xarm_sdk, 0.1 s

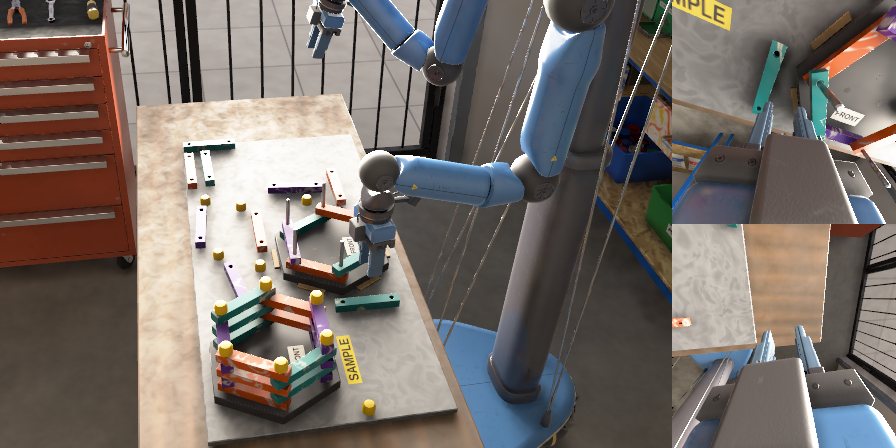R 397 -438 1114, 24 -16 -96, 15 -97 20, 32. L 401 227 973, 0 0 -100, 18 -98 0, 32. Base. Camera 743 1385 2020, -18 -76 -62, -98 19 4
right.set_servo_cartesian([397.3, -437.8, 1114.1, 168.3, -11.8, 11.3])
right.set_gripper_position(289)
left.set_servo_cartesian([400.6, 227.4, 972.9, 179.9, -0.1, 10.6])
left.set_gripper_position(289)
base.move(0.0, 0.0, 0.0)

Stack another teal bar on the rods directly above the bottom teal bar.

right.set_servo_cartesian([397.3, -438.1, 1114.0, 168.3, -11.8, 11.3])
left.set_servo_cartesian([400.8, 249.3, 963.1, 179.9, -0.1, 3.6])
base.move(-0.1, 0.2, 0.0)
